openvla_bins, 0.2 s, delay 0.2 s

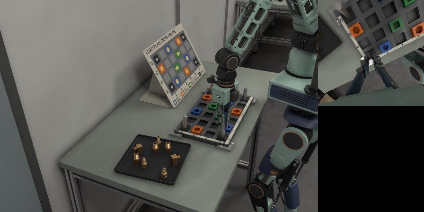R 250 74 1365, 4 85 53, 65 -43 63, 15. Base. Camera 871, -4 -85 -53

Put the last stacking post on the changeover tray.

128 129 129 128 128 128 12 128 128 128
